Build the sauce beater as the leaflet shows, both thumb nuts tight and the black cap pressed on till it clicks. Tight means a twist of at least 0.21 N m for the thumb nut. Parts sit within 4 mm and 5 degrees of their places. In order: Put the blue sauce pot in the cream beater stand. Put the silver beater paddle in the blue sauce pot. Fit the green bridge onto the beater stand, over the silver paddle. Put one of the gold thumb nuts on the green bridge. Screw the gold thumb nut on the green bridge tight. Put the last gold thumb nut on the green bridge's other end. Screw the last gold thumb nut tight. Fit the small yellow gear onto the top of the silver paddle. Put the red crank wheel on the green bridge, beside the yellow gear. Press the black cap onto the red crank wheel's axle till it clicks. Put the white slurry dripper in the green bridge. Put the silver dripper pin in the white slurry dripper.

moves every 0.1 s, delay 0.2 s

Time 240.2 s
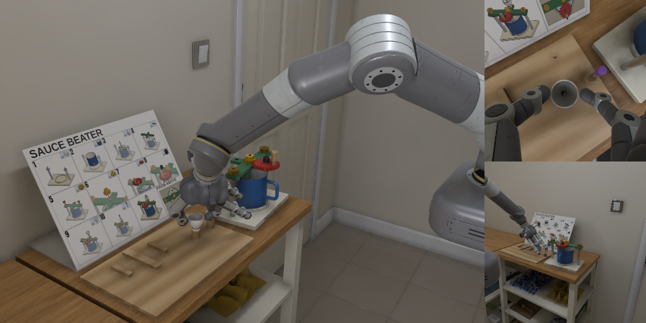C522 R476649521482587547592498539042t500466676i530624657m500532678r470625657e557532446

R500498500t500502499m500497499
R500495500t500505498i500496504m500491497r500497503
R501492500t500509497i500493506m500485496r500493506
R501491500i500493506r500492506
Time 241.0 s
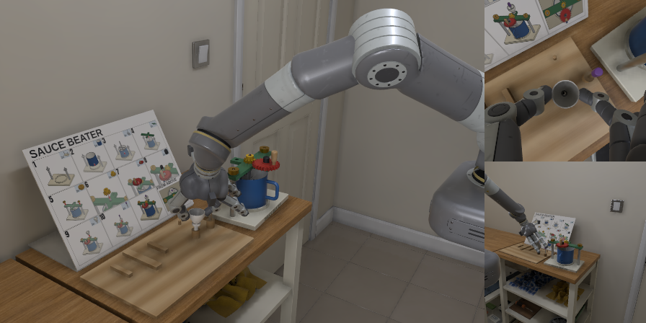C522 R476644521482587547592498539036t500469675i530615665m500529678r470615664e559529445

R500485501501499500500i500492505r500492505
Rr500492505
Ri500494503r500492505
Ri500495503r500493504
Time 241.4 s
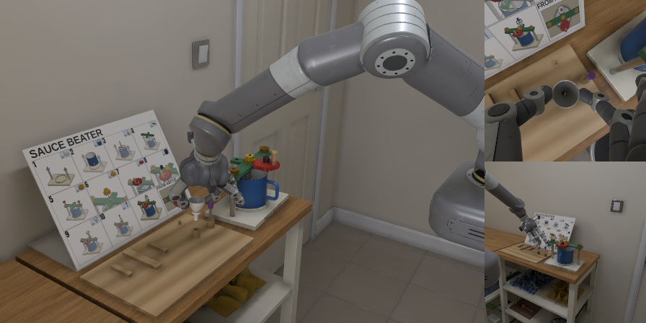C522 R476637521482586547592498540036t500469675i530607671m500529678r470607670e561525445

hold
R501493501i500496502
R502482503500499500500
R504471507
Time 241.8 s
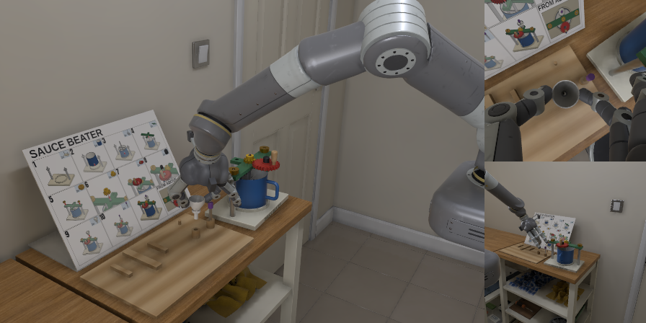C522 R476636521482586547592497540036t500469676i530601674m500529678r470599675e561525445

R507463512499498500500
R510461520500497499500i500498500r500499500
R515463529500497499500
R519470536500497500500i500497501r500499500
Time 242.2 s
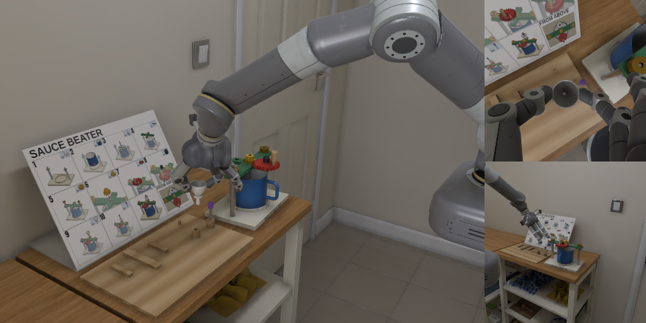C522 R478622525481586546590498543036t500469676i530598675m500529678r470598675e567515449

R522478542500497500500r500498501
R523487546500497500500e511481532
R523493547500497500500e509484534
R524497547500497500500e507488533
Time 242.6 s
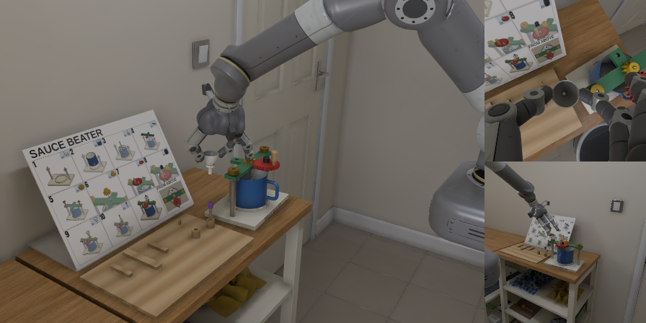C522 R486610542479586546588497547036t500469676i530595676m500529678r470596676e573504461

R524499545500497500500e507490532
R522501540500498500500e506493530
R518503535500498500500e504496526
R513507525e501500519
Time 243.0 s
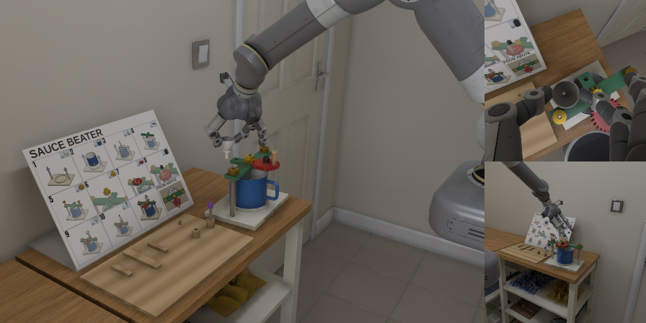C522 R496609563477586544586497551036t500469676i530594676m500529678r470595677e575500476

R507510512e498502511
R502509504e497503504
R500505501e498502501
R501502501e499501500
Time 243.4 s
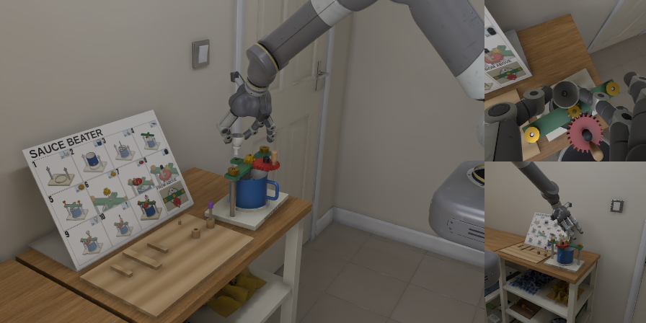C522 R501613572476587544585497552036t500469676i530594676m500529678r470595677e575500482

hold
hold
hold
R499503500501500499500
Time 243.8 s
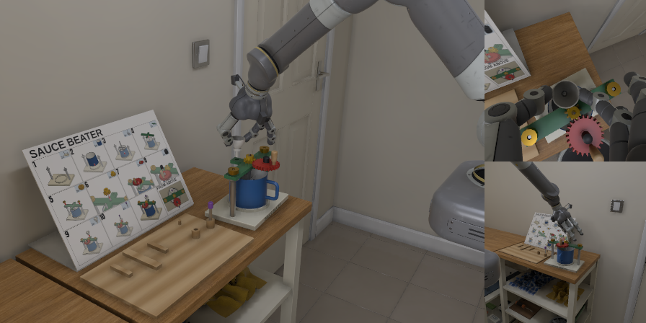C522 R501614573476587544585497552036t500469676i530594676m500529678r470595677e574501482

R499506500502500498500
R499507499501500498500
R499505499
hold
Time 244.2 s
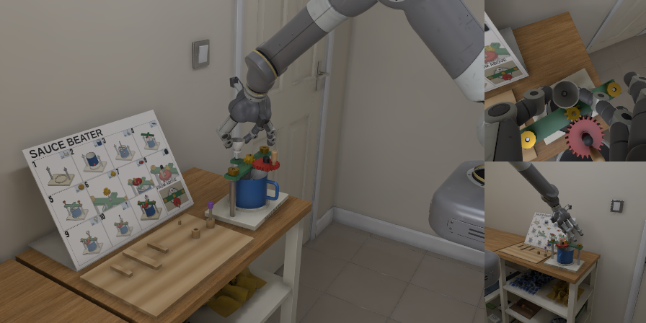C522 R500615573478586545585494552036t500469676i530594676m500529678r470595677e573502481

hold
hold
R500504500
R500507500
R500508500
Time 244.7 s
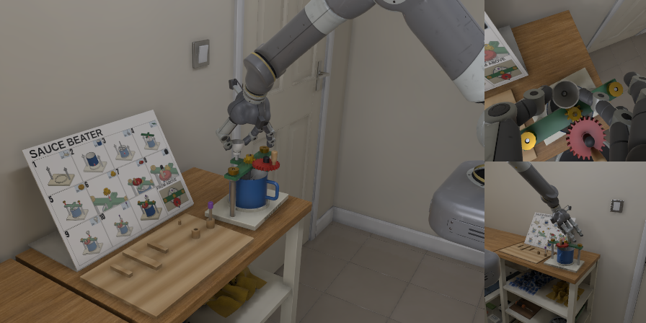C522 R500616573478586545585494552036t500469676i530594676m500529678r470595677e572503480

R500507500
R501506500
R500505500
R500503500
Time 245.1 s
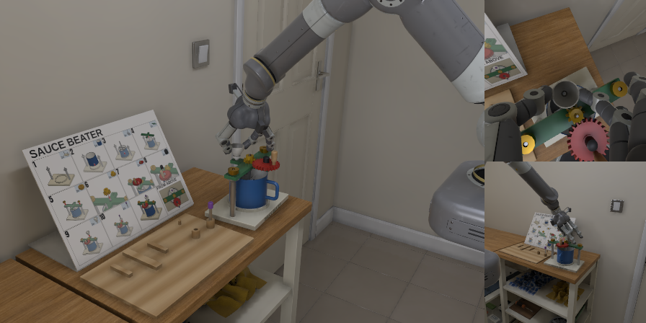C522 R500620573478586545585494552036t500469676i530594676m500529678r470595677e570504481

hold
hold
Rt500505499m500493498
R500499500t500501500m500499500
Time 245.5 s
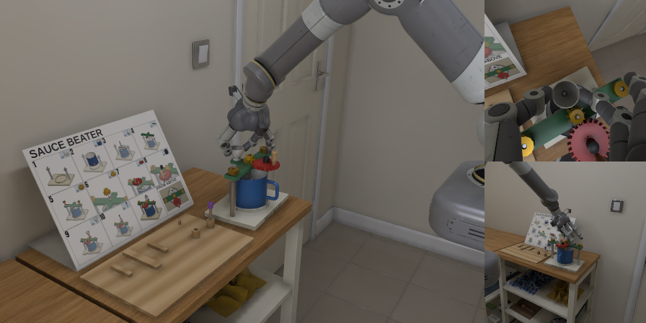C522 R500621573478586545585494552037t500469676i530594676m500529678r470595677e570505481

Rt500498500m500501500
Rt500497500m500502500
Rt500496500m500503500
Rt500491500i500509496m500508500r500509496
Ri500517491m500507500r500517491
Rt500494500i500517491r500521487
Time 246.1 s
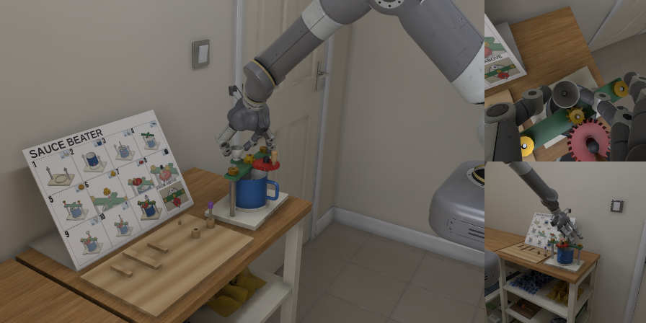C522 R500621573478586545585494552042t500467676i530594676m500532678r470595677e570505481

Ri500516489r500517488
R500499500i500514490r500513489
R501492497500501500500i500511491r500509493
R502484492501502501500i500507494
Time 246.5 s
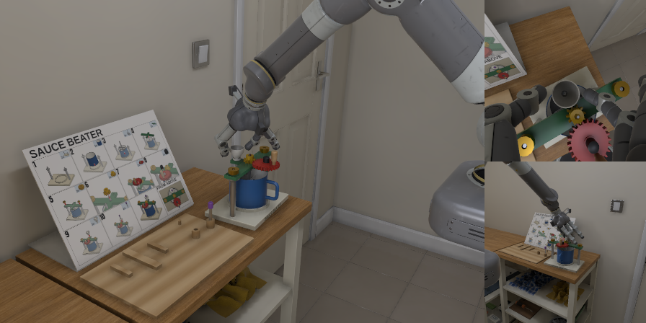C522 R500621573478586545585494552056t500459676i530614665m500539678r470617663e570505481

R500479483502504501500i500503497r500503497
R495478474503506502500t500503500m500497500r500501499e505497466
R489485465504509502500t500512500m500488500e499505458
R484493459505511502500e492516449
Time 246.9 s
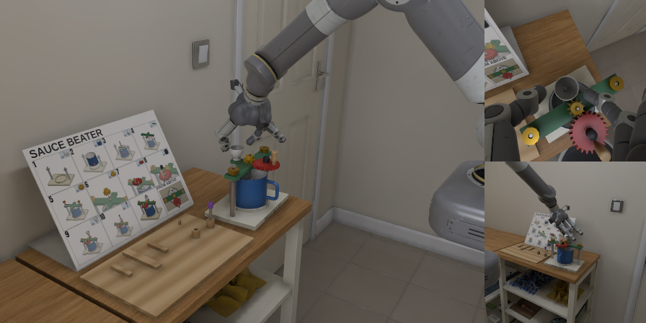C522 R500613567479585548588495548056t500459676i530621661m500539678r470624658e573502471

R479502456506512502500t500501500m500498500e486528444
R477509455507513502500t500505499i500502498m500494499r500497502e483537444
R478517458507513502500t500501500i500503497m500499500r500500501e482545448
R480525461506512501500t500505499i500503498m500493499r500499501e483551455
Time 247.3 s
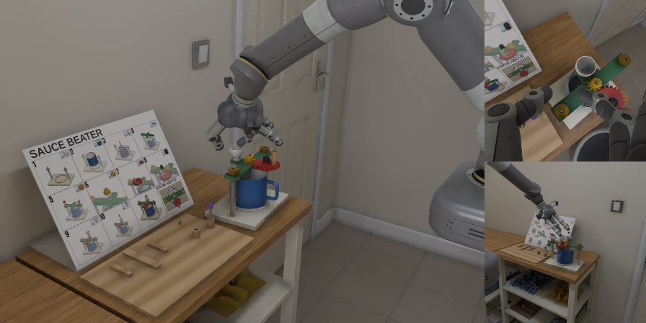C522 R494611549484581557595496532040t500467676i530621660m500530678r470625657e569513448

R483533468506512501500t500507498i500499500m500490497r500496504e483554465
R487538476506511501500t500499500i500504496m500501500r500501499e484554474
R492537485505509501500t500503500i500502499m500497500r500499500e486547484
R496532492504507500500t500499501i500504497m500504502r500503497e489537492
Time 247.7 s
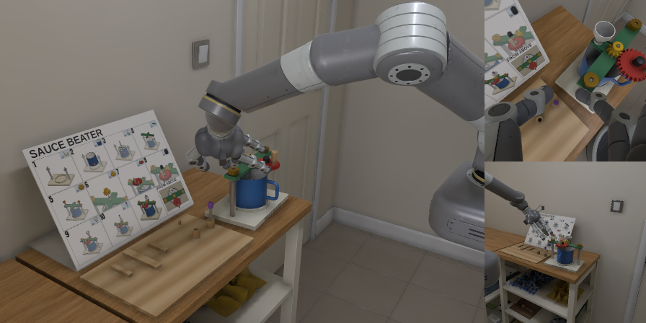C522 R486623533494574567599496513026t500472675i530620661m500522676r470622659e562536432

R498525496502504500500t500501500i500501500m500498500r500502499
R499518499t500500501i500500499m500502501r500502498
R500510500500500500500
R501504501
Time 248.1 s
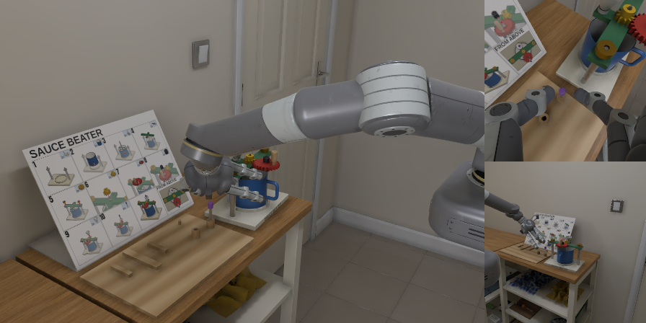C522 R484636529500571571600496503028t500472675i530624658m500523677r470624657e559548429

hold
R500500500i500501500m500501500r500501500
Ri500500501
Ri500500501
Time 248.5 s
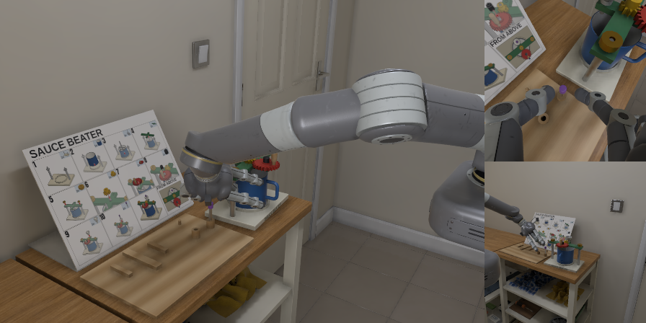C522 R484638529500571571600496503030t500472676i530624657m500525678r470624657e558549429

hold
hold
Ri500501499
R501500501
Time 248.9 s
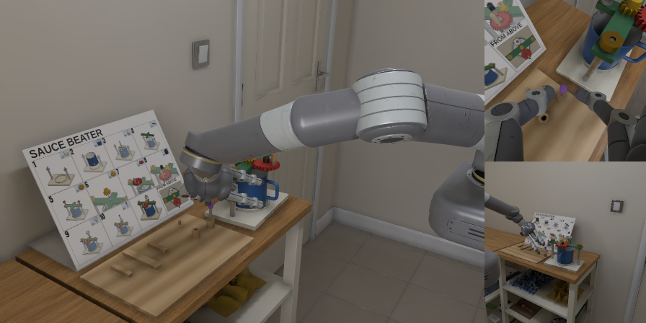C522 R484638529500571571600496503030t500472676i530624658m500526678r470625657e558549429

hold
hold
hold
R500508505
R500515509
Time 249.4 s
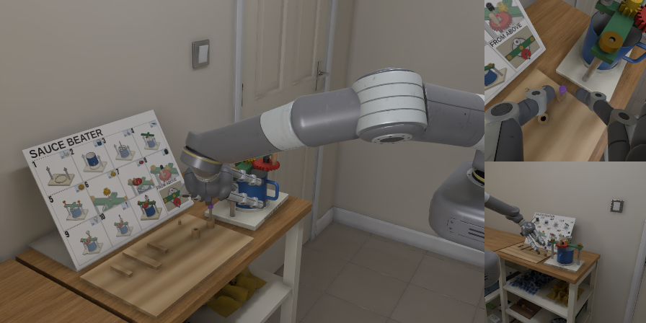C522 R484638530500571571600496504030t500472676i530623658m500526678r470625657e558549429

R500516510
R500511506t500505500m500496500
R500506503500500501500m500495500
R500504502t500505500m500495500
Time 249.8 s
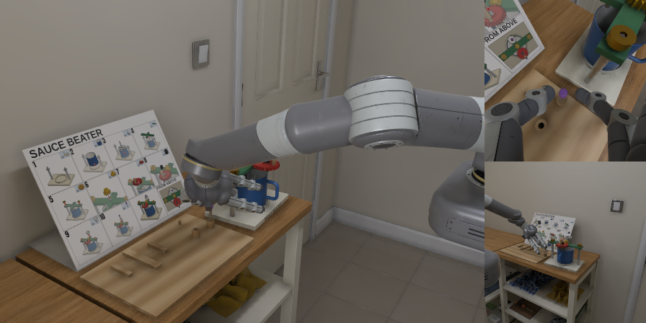C522 R484644533501571571600496503029t500473676i530623658m500525678r470625657e556553432

Rt500505500m500495500
Rt500505500m500495500
Rt500505500m500495500
Rt500505500m500495500
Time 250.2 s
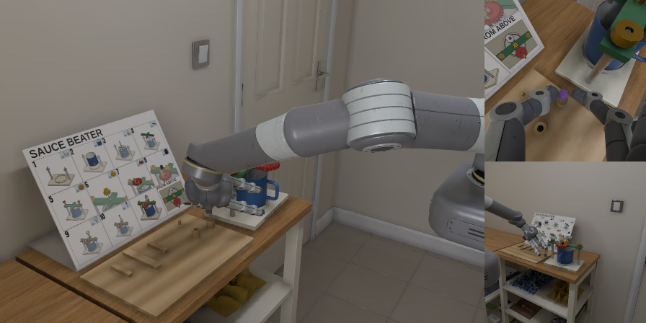C522 R484646534500571571600497503017t500479676i530623658m500519678r470625657e556554432

Rt500505500m500495500
Rt500502499i500501499m500497499
R500499500t500505497i500499501m500492496r500498502
R500497500t500508496i500495504m500486494r500493506
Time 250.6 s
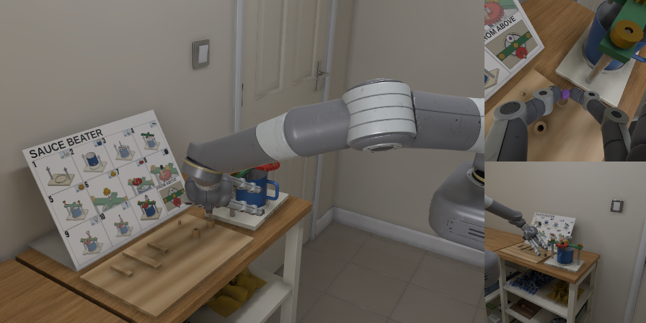C522 R484645534500571571600497503011t500482676i530623658m500516679r470625657e556554432

R500493500t500509496i500491507m500485494r500491508
R501491500i500491507r500491507
R501491501t500509497i500492506r500492506
R500488501i500492505r500492506
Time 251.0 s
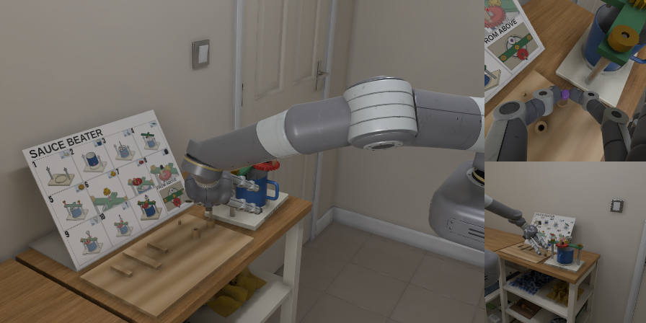C522 R484643534500571571600497503009t500483675i530615665m500515678r470617664e556552431

R500483500i500492505r500492505
R500481500i500492505r500493504
R501483501500499499500i500492505r500497502
R501490501r500494503
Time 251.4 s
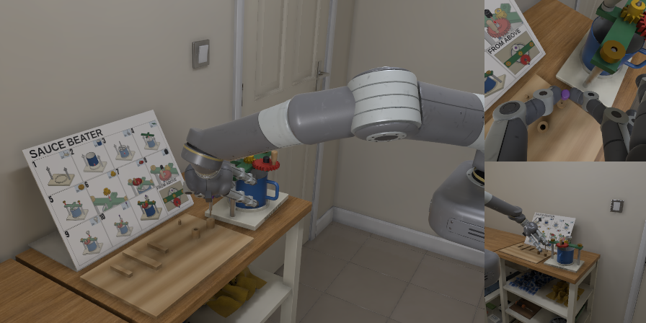C522 R484637534500571571600497503009t500483675i530607670m500515678r470608670e557549431

hold
R500500500r500496502
Rr500496502
R500497500
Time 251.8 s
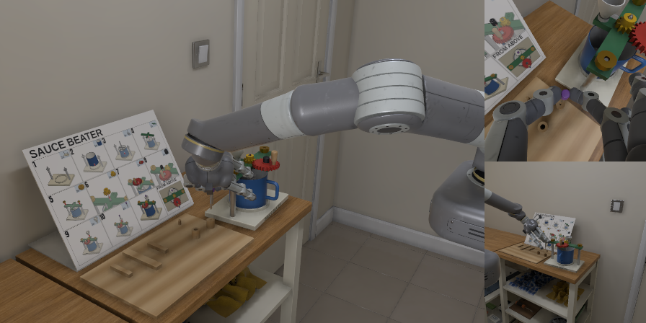C522 R484634534500571571600496504009t500483676i530600675m500515678r470601674e558546431

R501487501500498500500
R502476503500496500500r500497501
R504465507500495500500
R506459513500494499500
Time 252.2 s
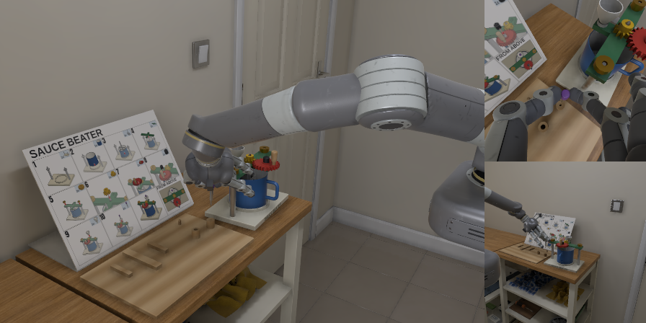C522 R485628534498571571600496507009t500483676i530600675m500515678r470598675e560542431

R509457520500493498500r500498501
R513458527500492499500
R517465536500491499500e514461522
R519473542501492499500e511465528
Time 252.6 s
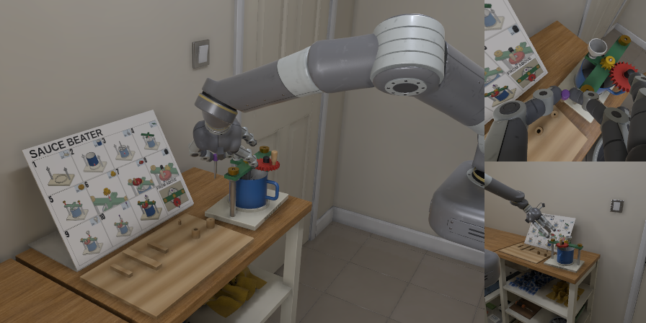C522 R488610543491571570598494518009t500483676i530600675m500515678r470595676e566526435

R520482544501492499500e509471529
R520487544501492499500
R518492539500494499500
R514496532500496499500
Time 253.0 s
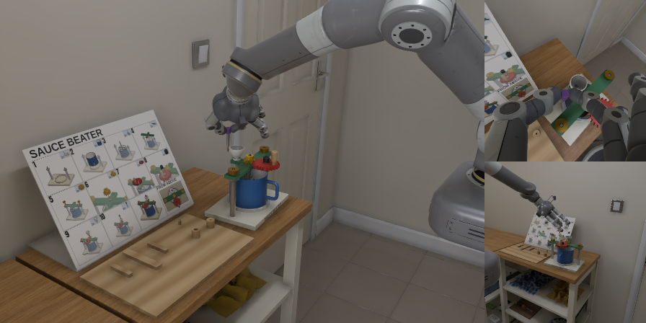C522 R496600563483570569595492531009t500483676i530600675m500515678r470595677e570512449

R509503519
R504509507
R501508502
R501504501
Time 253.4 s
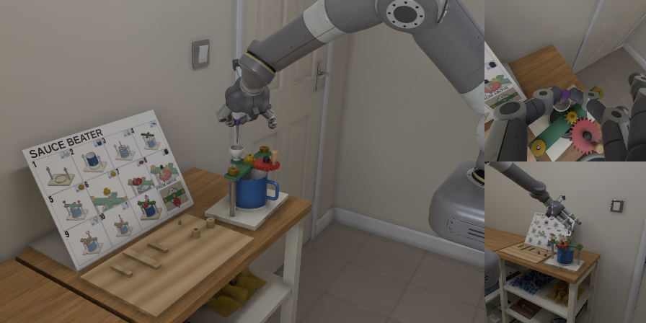C522 R500601572481571568593491535009t500483676i530600675m500515678r470595677e569509456

R501501501
hold
hold
R500509500500500501500
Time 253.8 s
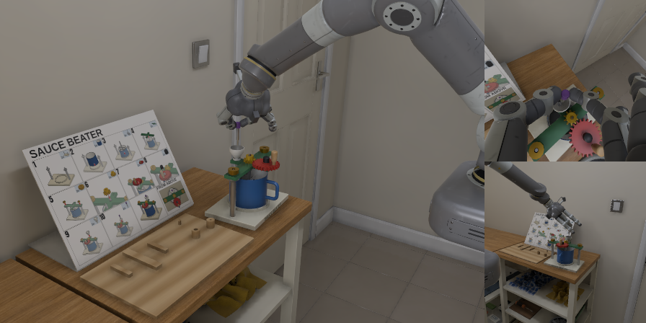C522 R500602572482570569594491534009t500483676i530600675m500515678r470595677e569510456

R500518501
R500520501
R500517500
R501512500
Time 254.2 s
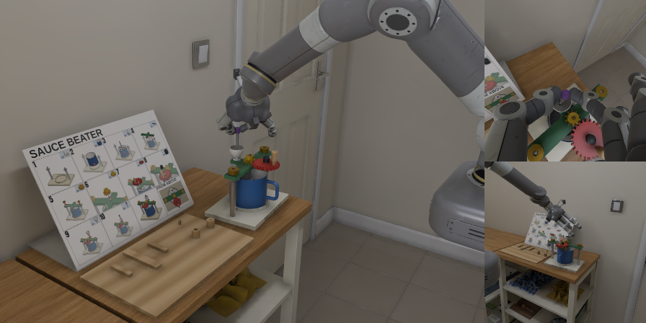C522 R500609573481570569594492534009t500483676i530600675m500515678r470595677e566513456

R500508500
R500508500
R500509500
R500508500
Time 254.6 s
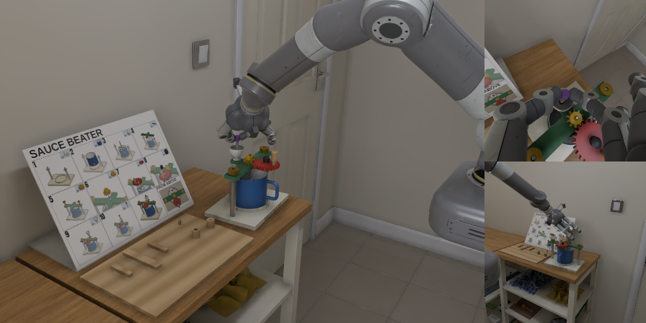C522 R500613573481570569594492534009t500483676i530600675m500515678r470595677e565515456

R500506500
R500504500
hold
hold
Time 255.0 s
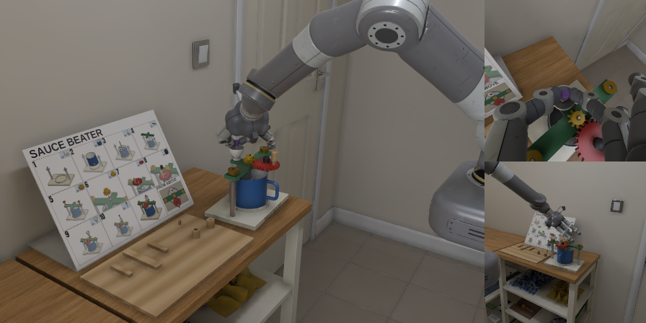C522 R500616573481570569594492534009t500483676i530600675m500515678r470595677e563517456

R501501500t500506498m500489496
Rt500502499m500496499
Rt500499500m500501500
Rt500498500m500502500
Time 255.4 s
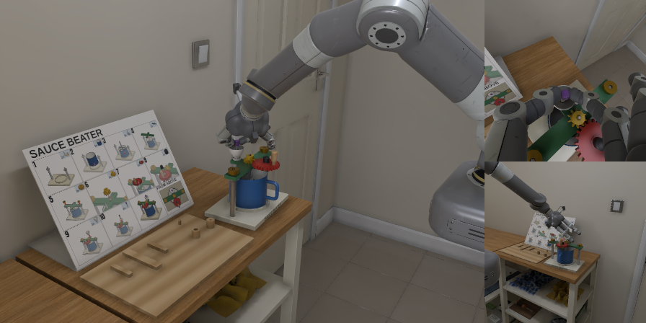C522 R500616573481570569594492534009t500483676i530600675m500515678r470595677e563517456

Rt500497500m500503500
Rt500495500m500504500
Rt500491500i500512493m500508500r500515492
Rt500490500i500514491m500506500r500519489
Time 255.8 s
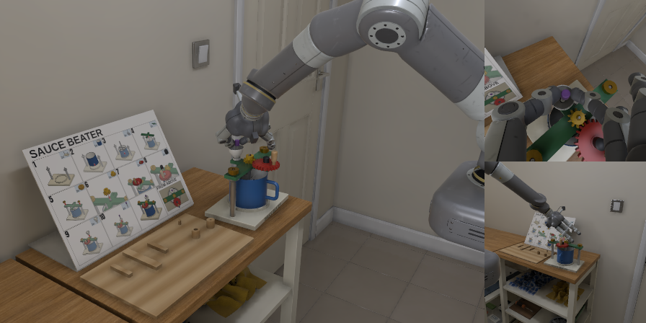C522 R500616573481570569594492534014t500481676i530600675m500518678r470595677e563517456

Rt500491500i500513492r500519489
R500499500t500493500i500513489m500502500r500516489
Rt500499500i500513490r500512491
Rt500502500i500508493
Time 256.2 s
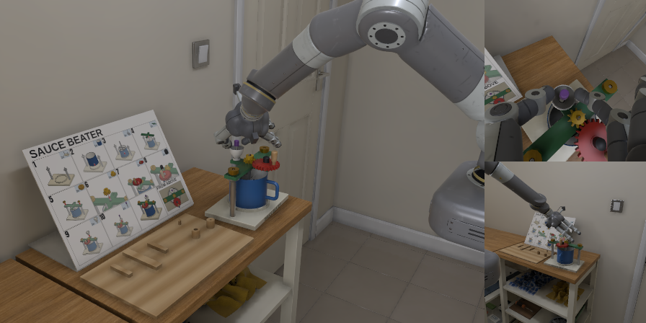C522 R500616573481570569594492534031t500470676i530614666m500524678r470617664e563517456

Rt500503500i500505496r500504496
R501493497t500503500r500503497
R503484492r500503497
R505474487r500505496
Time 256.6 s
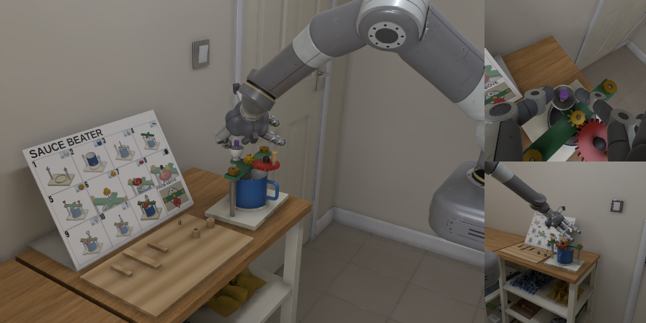C522 R500615572481570569594492534030t500472676i530624657m500525678r470621660e564516456

R506468483t500497500m500503500
R507463480t500489500m500511500r500503497e526477486
R507459479500500500500t500480500m500519500e529476485
R507461481t500477500m500522500e526482485
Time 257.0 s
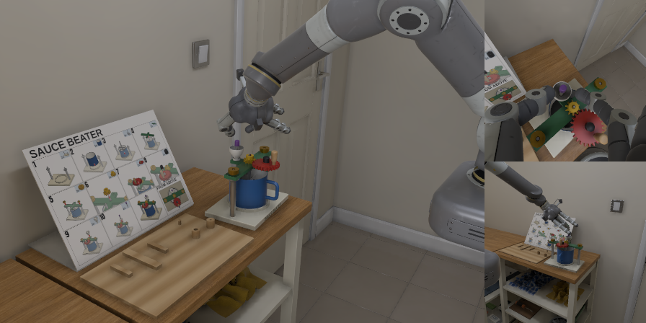C522 R503601565480570568593492535035t500470676i530624657m500528678r470625657e573507450

R506466483t500483500e523486487
R504474487e518490490
R503481491e512494492
R502489495e507497495
